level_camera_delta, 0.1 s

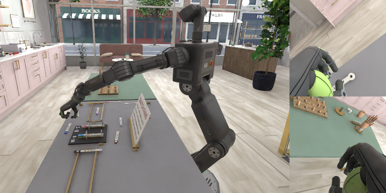R 232 293 1817, -1 100 1, -89 -1 45, 8, tips 18 30 107, 18 63 108, 6 43 74, -10 41 66, -21 39 60. L -447 520 1082, 0 100 1, 100 0 8, 9, tips 17 -30 106, 18 -64 108, 6 -44 74, -10 -40 66, -22 -39 60. Base. Camera 561, 1 32 95, 100 -2 0

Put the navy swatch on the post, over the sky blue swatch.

R500500500500500500499t500499500i500500500m500500500r500500500l501500499 L497501498500494500501t500500500i500500500m500500500r500500499l501500499 B500500500
